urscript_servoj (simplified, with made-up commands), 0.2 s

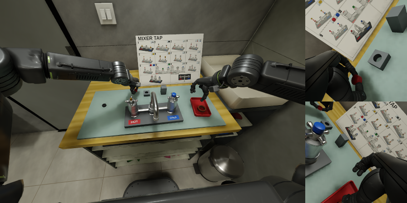R joints 123 77 -114 130 77 -62 41, 450 -252 112, 0 0 -100, 96 29 0, 49, tips 12 8 105, 20 70 106, 6 70 105, -8 34 56, -18 33 50. L joints 114 24 -125 97 74 -41 63, 580 45 46, -1 1 -100, -93 36 1, 7, tips 15 -25 91, 15 -50 93, 5 -38 53, -9 -36 47, -18 -35 43. Torso joints 627. Base. Head -6 48. Camera 133 -9 446, 66 -7 -74, -10 -99 0
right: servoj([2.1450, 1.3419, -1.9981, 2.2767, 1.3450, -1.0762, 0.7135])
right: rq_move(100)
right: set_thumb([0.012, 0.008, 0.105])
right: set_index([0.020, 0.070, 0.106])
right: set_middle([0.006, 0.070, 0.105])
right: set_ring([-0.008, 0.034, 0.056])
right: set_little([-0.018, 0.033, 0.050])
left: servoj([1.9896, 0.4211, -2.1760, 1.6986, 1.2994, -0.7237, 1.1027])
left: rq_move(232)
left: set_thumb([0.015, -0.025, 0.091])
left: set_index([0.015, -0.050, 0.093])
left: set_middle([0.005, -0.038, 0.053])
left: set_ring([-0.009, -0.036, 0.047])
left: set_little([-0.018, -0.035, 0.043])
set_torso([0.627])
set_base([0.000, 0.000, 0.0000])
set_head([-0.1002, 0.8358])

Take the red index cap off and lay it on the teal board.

right: servoj([2.1453, 1.3429, -1.9980, 2.2777, 1.3453, -1.0765, 0.7134])
right: set_thumb([0.013, 0.008, 0.105])
right: set_ring([-0.008, 0.034, 0.055])
left: servoj([1.9167, 0.3961, -2.1906, 1.6703, 1.1714, -0.7190, 1.2253])
left: rq_move(255)
left: set_thumb([0.016, -0.034, 0.088])
left: set_index([0.017, -0.041, 0.088])
left: set_ring([-0.009, -0.036, 0.046])
left: set_little([-0.018, -0.034, 0.043])
set_base([0.000, 0.000, -0.0001])
